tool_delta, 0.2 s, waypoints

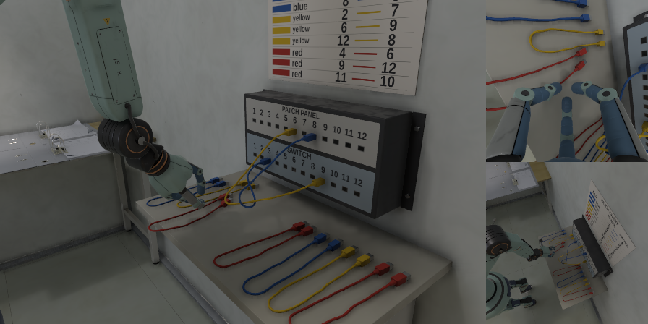R -119 352 754, 39 75 54, 92 -33 -21, 19, tips 0 -18 146, 15 8 146, -15 8 146. Base. Camera 414, -1 34 94, 100 3 0

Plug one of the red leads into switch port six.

R521514532496506501502t500500500i501501500m499500500 B500500500
